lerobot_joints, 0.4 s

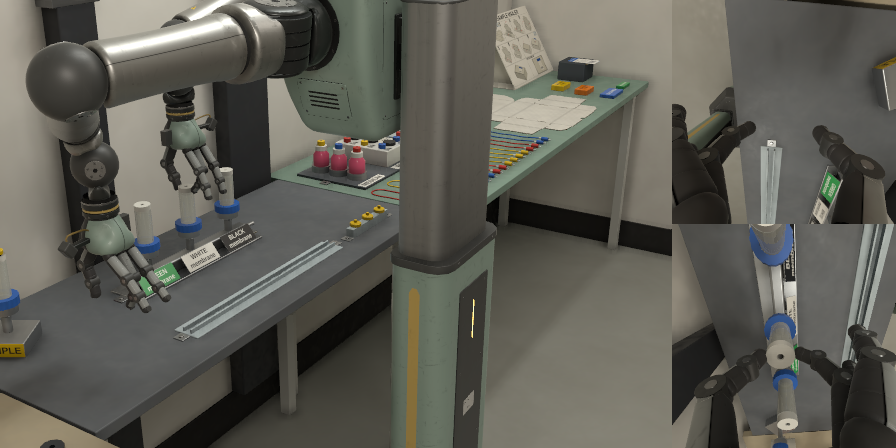R joints 96 7 -112 91 -68 7 -7, 495 7 186, -3 1 -100, -100 0 3, 29, tips 0 -28 144, 23 78 145, 0 19 146, -23 78 145. L joints 97 83 -125 127 -68 -15 -49, 317 397 138, -3 0 -100, 100 0 -3, 66, tips 0 43 145, 23 -102 129, 0 -41 146, -23 -103 129. Torso joints 797. Base. Camera -738 1305 806, 51 -77 -38, -84 -55 -1
{"right_j1.pos": 96.1, "right_j2.pos": 7.2, "right_j3.pos": -112.2, "right_j4.pos": 90.5, "right_j5.pos": -68.2, "right_j6.pos": 7.3, "right_j7.pos": -6.7, "right_grip.pos": 23, "right_thumb_x.pos": 0.0, "right_thumb_y.pos": -28.1, "right_thumb_z.pos": 144.2, "right_index_x.pos": 23.0, "right_index_y.pos": 78.3, "right_index_z.pos": 145.0, "right_middle_x.pos": 0.0, "right_middle_y.pos": 19.0, "right_middle_z.pos": 145.9, "right_ring_x.pos": -23.0, "right_ring_y.pos": 77.9, "right_ring_z.pos": 145.0, "left_j1.pos": 97.4, "left_j2.pos": 83.2, "left_j3.pos": -125.1, "left_j4.pos": 127.2, "left_j5.pos": -67.9, "left_j6.pos": -14.8, "left_j7.pos": -49.2, "left_grip.pos": 52, "left_thumb_x.pos": 0.0, "left_thumb_y.pos": 43.1, "left_thumb_z.pos": 144.8, "left_index_x.pos": 23.0, "left_index_y.pos": -102.1, "left_index_z.pos": 128.9, "left_middle_x.pos": 0.0, "left_middle_y.pos": -40.6, "left_middle_z.pos": 146.3, "left_ring_x.pos": -23.0, "left_ring_y.pos": -102.6, "left_ring_z.pos": 129.2, "t1.pos": 797.1, "forward.pos": 0.0, "left.pos": 0.0, "turn_left.pos": 0.0}

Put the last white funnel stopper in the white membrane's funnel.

{"right_j1.pos": 100.1, "right_j2.pos": 11.4, "right_j3.pos": -110.6, "right_j4.pos": 99.6, "right_j5.pos": -69.6, "right_j6.pos": 8.1, "right_j7.pos": -2.3, "right_grip.pos": 49, "right_thumb_x.pos": 0.0, "right_thumb_y.pos": -44.2, "right_thumb_z.pos": 144.3, "right_index_x.pos": 23.0, "right_index_y.pos": 95.3, "right_index_z.pos": 135.7, "right_middle_x.pos": 0.0, "right_middle_y.pos": 37.6, "right_middle_z.pos": 146.1, "right_ring_x.pos": -23.0, "right_ring_y.pos": 96.6, "right_ring_z.pos": 133.6, "left_j1.pos": 97.4, "left_j2.pos": 83.2, "left_j3.pos": -125.1, "left_j4.pos": 127.3, "left_j5.pos": -67.9, "left_j6.pos": -14.8, "left_j7.pos": -49.1, "left_grip.pos": 52, "left_thumb_x.pos": 0.0, "left_thumb_y.pos": 42.7, "left_thumb_z.pos": 144.8, "left_index_x.pos": 23.0, "left_index_y.pos": -102.2, "left_index_z.pos": 128.8, "left_middle_x.pos": 0.0, "left_middle_y.pos": -40.6, "left_middle_z.pos": 146.0, "left_ring_x.pos": -23.0, "left_ring_y.pos": -102.0, "left_ring_z.pos": 129.2, "t1.pos": 797.2, "forward.pos": 0.1, "left.pos": -0.1, "turn_left.pos": 0.0}
